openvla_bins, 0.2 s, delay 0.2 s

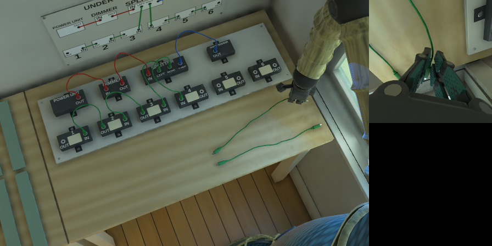R 415 -95 1644, 9 26 96, 24 -94 23, 11. Camera 1571, 0 -35 -94

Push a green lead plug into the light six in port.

117 114 128 167 152 166 0
